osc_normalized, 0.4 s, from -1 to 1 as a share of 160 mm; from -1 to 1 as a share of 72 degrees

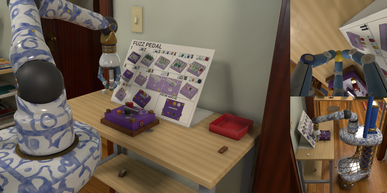R 495 202 87, 1 1 -100, 36 -93 -1, 15, tips 0 -15 146, 14 8 146, -14 8 146. Base. Camera -272 -591 432, 74 58 -34, 62 -78 0

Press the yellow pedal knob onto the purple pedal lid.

[-0.170, -0.650, 0.044, -0.001, 0.008, 0.126, 1.00, 0.000, 0.000, 0.000, 0.000, 0.000, 0.000, 0.000, 0.000, 0.000, 0.000, 0.000, 0.000]
